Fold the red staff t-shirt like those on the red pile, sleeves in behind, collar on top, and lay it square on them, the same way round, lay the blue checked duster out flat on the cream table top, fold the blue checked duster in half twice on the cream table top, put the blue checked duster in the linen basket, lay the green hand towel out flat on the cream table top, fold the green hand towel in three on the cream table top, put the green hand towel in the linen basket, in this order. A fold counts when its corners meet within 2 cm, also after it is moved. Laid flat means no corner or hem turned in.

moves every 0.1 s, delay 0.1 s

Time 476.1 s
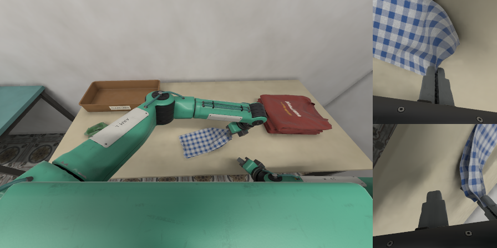C555 R567658308482571568430442541000e661576258 L561650339481598512593514535003e479581328 E500555

R455503499
R456503500
R458503504
R461504510
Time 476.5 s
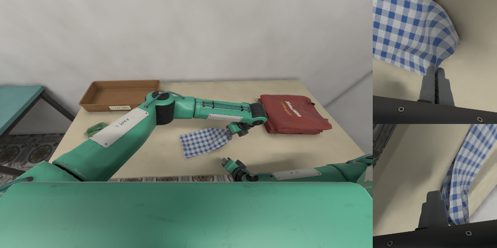C555 R551659308482571568429442541000e650595275 L561649339481598512593514535003e480581328 E500555

R463504517e468524532
R466504524e470517531
R469504529e472511528
R472504528e475508524
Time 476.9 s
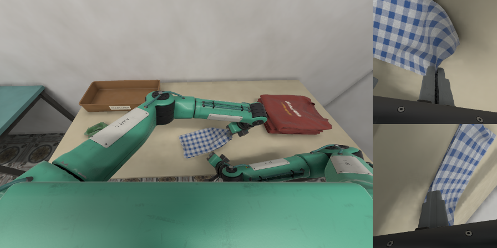C555 R533662317482571568429442541000e636607288 L562649339481598512593514535003e480581328 E500555

R475503526e478506521
R480502521e483504516
R486500515e488501511
R493500506
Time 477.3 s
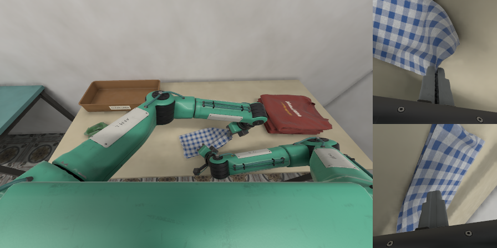C555 R524663327482571568429442541000e626610297 L562649339481598512593514535003e480581327 E500555

hold
hold
hold
R499500500
R499502500
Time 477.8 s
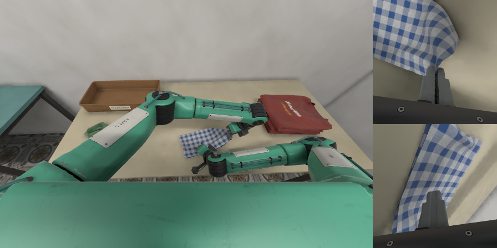C555 R523663328481571568429442541000e624610299 L562649339481598512593514535003e480581328 E500555

R499504499
R500506499
R500508499
R499509499
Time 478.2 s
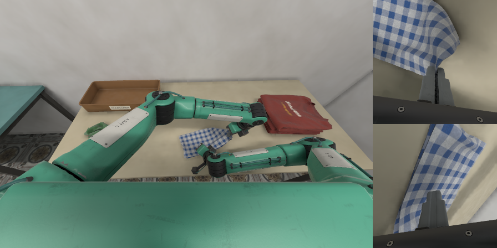C555 R523666328482571568429442541000e624611298 L562649339481598512593514535003e480581328 E500555

R499509498
R499507499
R499505499
hold
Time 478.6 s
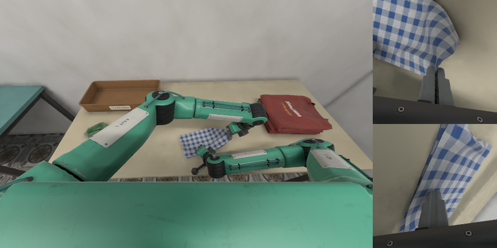C555 R523669328481571568430442541000e624612297 L562649339481598512593514535003e480581328 E500555

hold
L499500499500500500509
hold
hold
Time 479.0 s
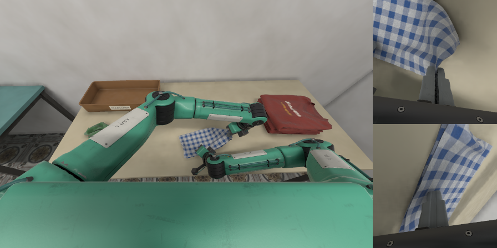C555 R523669328481570569430442541000e624612297 L562650339481598512593514535003e480581328 E500555

hold
hold
hold
L499498500500500500509
hold
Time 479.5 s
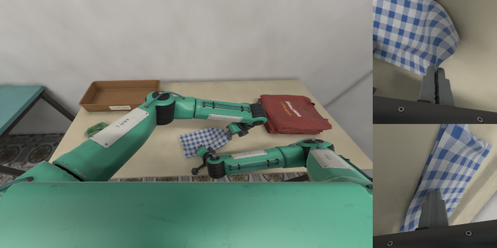C555 R523669328481570569430442541000e624612297 L562650339481598512593514535003e480582328 E500555

L499499499
hold
hold
L497496499499500500500
L496492499499500501500
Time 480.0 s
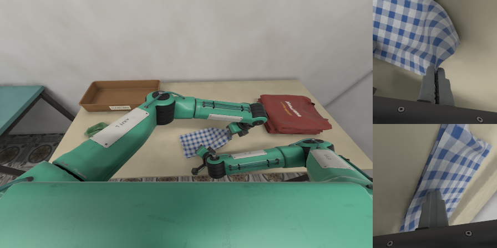C555 R523669328481570569430442541000e624612297 L562649339481598512593514535003e480581328 E500555

L494489499498500502500
L493487498498500502500
L492487498498500502500
L492486498498500502500
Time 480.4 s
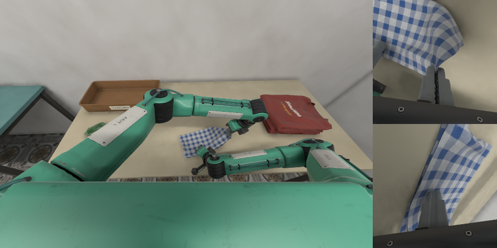C555 R523669328481570569430442541000e624612297 L559645339479597509592517534003e479580329 E500555

L492486498498499502500
L493486498498499502500
L492487497
L492487497e494492504
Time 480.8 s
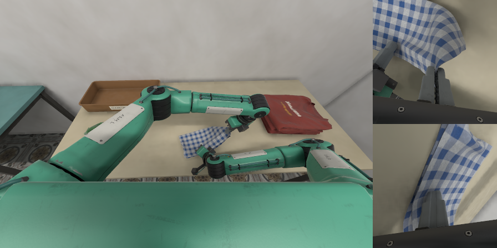C555 R523669328481570569430442541000e624612297 L557640338476597506592520535003e477578330 E500555

L492488497e494493504
L493488497e495495503
L495491497e496497502
L496493498e497496502
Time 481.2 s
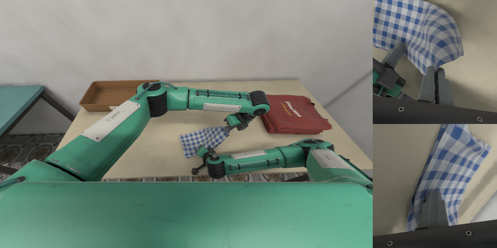C555 R523669328481570569430442541000e624612297 L554635337476597506592521534003e474575332 E500555

hold
hold
L499498500
hold
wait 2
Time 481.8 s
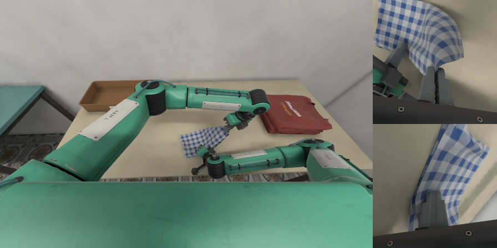C555 R523669328481570569430442541000e624612297 L553633337476597506591521535003e473574332 E500555

hold
R500503499
hold
L500498499
L501497499
L501496500
L502495500
L503495500500500500509
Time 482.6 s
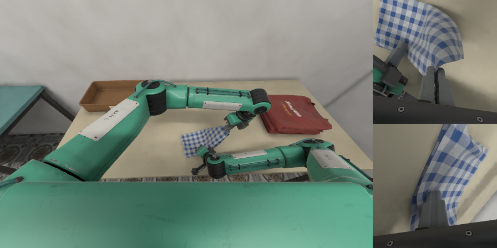C555 R523669328481570569430442541000e624612297 L553633337475597506591521535003e474574332 E500555

L503494501
L503494501500500499509
L502494500
L501496500
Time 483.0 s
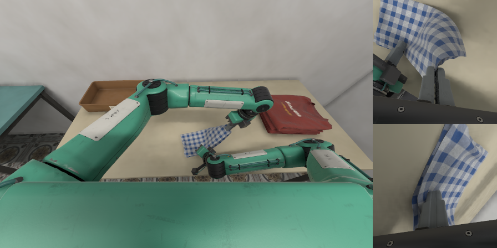C555 R523669328481570569430442541000e624612297 L555631338476597505592521534003e475573332 E500555

L501496500
hold
hold
L500498499
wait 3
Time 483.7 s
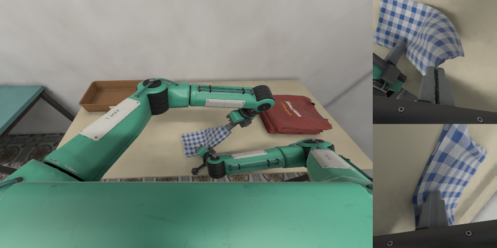C555 R523669328481570569430442541000e624612297 L556630338476597505592521534003e476572332 E500555

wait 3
L499499499501500500490
hold
hold
L500498500
hold
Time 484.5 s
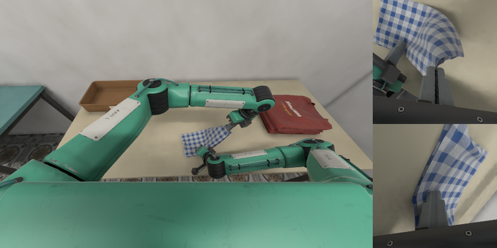C555 R523669328481570569430442541000e624612297 L555630338476597506591521535002e476572332 E500555

hold
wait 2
L499498499500500500509
hold
L500498499500500500509
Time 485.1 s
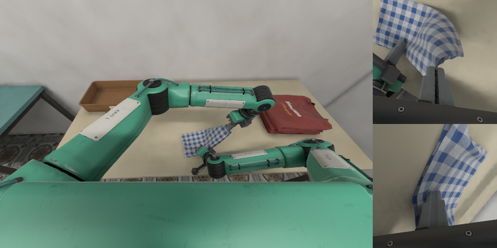C555 R523669328481570569430442541000e624612297 L555630338476597506591521535003e476572332 E500555

hold
L500499499500501500509
hold
hold
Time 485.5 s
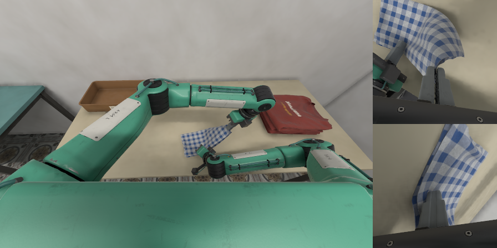C555 R523669328481570569430442541000e624612297 L556630338475597506592521534003e476572332 E500555

hold
L500497500
L501496500
L501496500
L501496500
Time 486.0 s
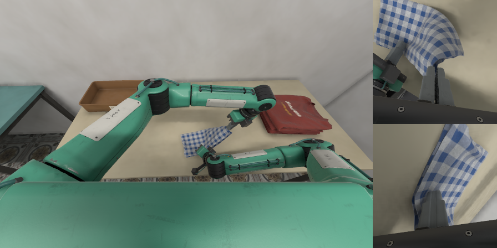C555 R523669328481570569430442541000e624612297 L556630338475597506592521534002e476572331 E500555

L500498500500500499497
hold
hold
hold
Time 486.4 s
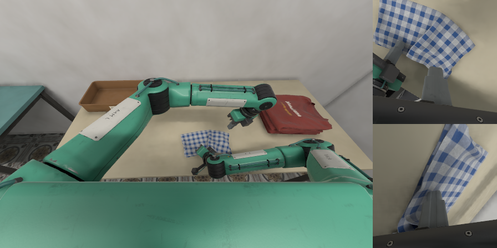C555 R523669328481570569430442541000e624612297 L556629338476597506592520534000e476572332 E500555

hold
hold
R499499499500500500500
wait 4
R500494498500500500530 L491493500501502497530
R502488497 L482487501502505494500
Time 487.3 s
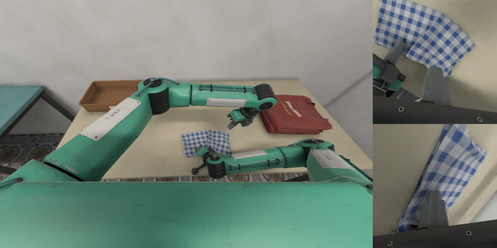C555 R523669328481570569430442541000e624612297 L556629338476597506592521534000e476572331 E500555

R503483496 L473481501503508490500
R504479495 L468477501503509488500
R507479496 L464478502503509489500
R511481498499501501500 L462482502502509491500
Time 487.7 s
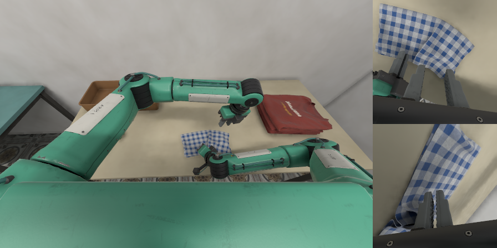C555 R524662327481570568430441541017e626610297 L546622339490599512597507524030e459570337 E500555

R515484500498502504500 L460487501501507495500e449496504
R518487502497504506500 L457491501500505499500e455495501
R521490504496504506500 L455495501500505501500e454495499
R523491504496504506500 L454497501500505501500
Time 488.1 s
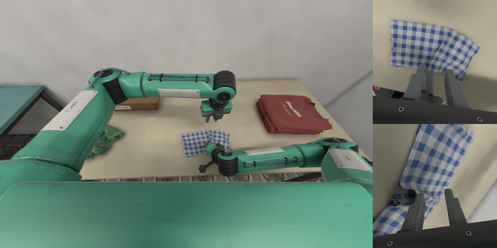C555 R531655327480571567434439545030e634604294 L529616340500599514599498514030e437568339 E500555

R523491504496504506500 L454497502500504501500
R523490505496504507500 L454497502499504501500
R523490505496504507500 L454498501499504501500
R523491505496504506500 L454498501500504501500
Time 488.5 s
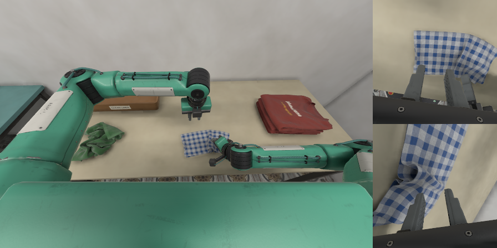C555 R541651329476574563443437552030e645594286 L510614341500599514600499507030e417567336 E500555

R522492505496504506500e518475483 L455498501500504501500
R521494505496504506500 L455500501500505501500
R520496506496504507500 L454503502500505501500e456497479
R519498506496504507500 L454505502501505501500e458496477
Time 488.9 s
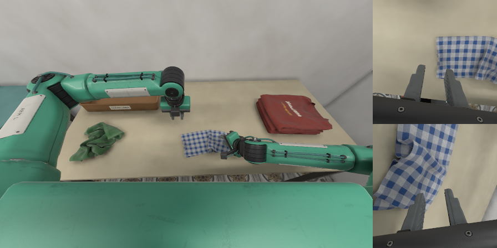C555 R551648332473575560453435560030e654584278 L491614342501599514600499500030e398567329 E500555

R519499507496504507500 L455506502501505501500
R518500507495505507500 L455507501501505501500
R518500507495505507500 L455507502501505501500
R517500506495504507500 L455507502501505501500
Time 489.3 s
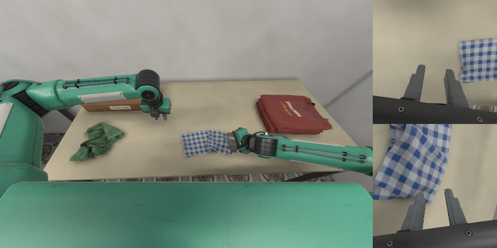C555 R560648336469576557464435567030e659577270 L471617343501599515600501492030e379566318 E500555

R517500506496504507500 L458507501501505501500
R515500506496504507500 L461506501501504501500
R512501505497503505500 L469504501501503501500
R509500503498502503500 L478503500501502501500e487497484
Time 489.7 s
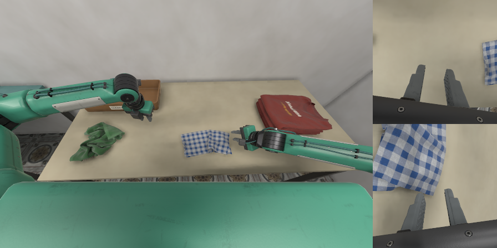C555 R567649339464576554475437573030e661572265 L453621344501599517599502485030e365566304 E500555

R505500501499501502500 L488502500e493495492
Le498498498
hold
hold
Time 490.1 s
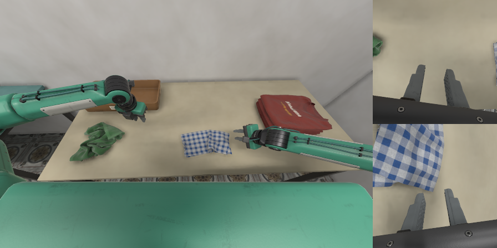C555 R570649340462576553479437575030e662571263 L447622345500598518599503483030e361565299 E500555

hold
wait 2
R500500498
hold
hold
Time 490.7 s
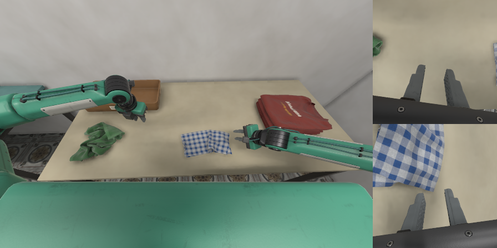C555 R570649340463576553479437575030e662571263 L447622345500598518599503483030e361565300 E500555

hold
B497498500
B488492500
B476484500
R502498496 B465477500
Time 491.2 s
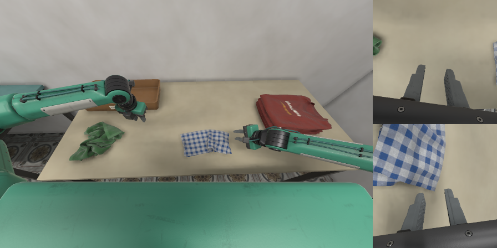C555 R570649339463576553478438575030e663570261 L448622344500599517599502483030e362565298 E500555

B456471500
B451468500
B451468500
B455470499
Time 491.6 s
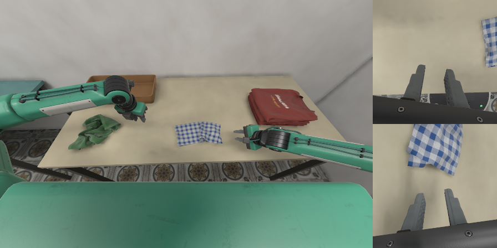C555 R570649339463576553479437575030e662570263 L447621344500598518599503483030e361565299 E500555

B462475499
B472481500
B484490500
hold
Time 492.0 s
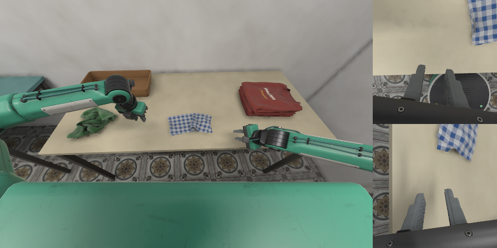C554 R569649341462576553479437575030e661571265 L447621345500598518599503483030e360565301 E500555

hold
hold
R500499498
hold
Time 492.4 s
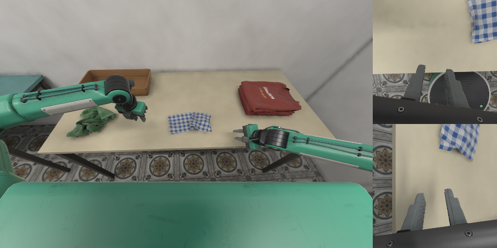C555 R570649340463576553478437575030e662571263 L448622345500598517599503483030e362565299 E500555

hold
hold
hold
hold
